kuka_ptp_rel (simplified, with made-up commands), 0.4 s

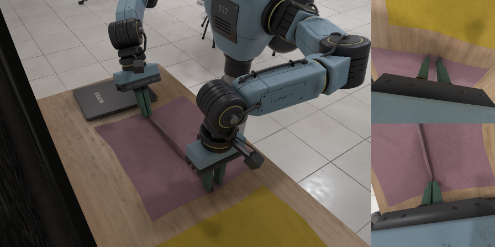R joints 100 -13 -105 46 -57 64 -35, 510 184 16, 1 42 -91, 100 -3 -1, 2. L joints 110 57 -115 71 102 -87 -81, 503 471 15, -1 1 -100, 100 -2 -1, 19. Torso joints 230. Camera 801 781 545, -44 -62 -65, -83 56 3

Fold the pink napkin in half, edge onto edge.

R: PTP_REL {A1 -0.09, A2 -0.17, A3 0.02, A4 -0.36, A5 0.03, A6 0.13, A7 -0.16}
R: GRIP(2.0)
L: PTP_REL {A1 -0.66, A2 0.37, A3 0.08, A4 0.65, A5 -0.40, A6 1.22, A7 0.34}
